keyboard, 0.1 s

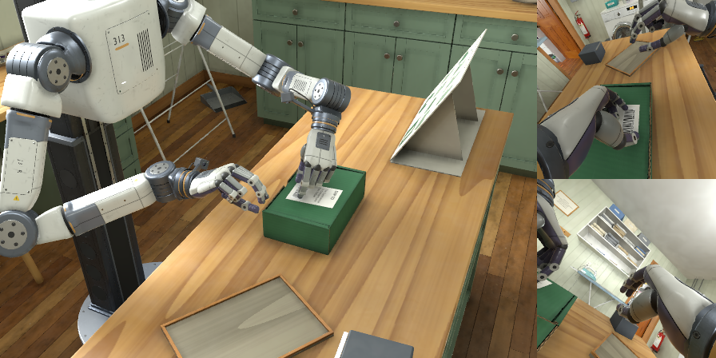R -46 670 939, 78 47 -42, 45 -88 -16, 20, tips 15 29 124, 23 64 125, 7 64 126, -10 40 66, -21 39 60. L 50 736 1093, -34 94 -1, -3 0 100, 31, tips 15 -15 124, 15 -78 125, 7 -44 74, -9 -40 66, -21 -39 60. Base. Camera 1624, -2 55 84, 100 3 0

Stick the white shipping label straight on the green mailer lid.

R> s1
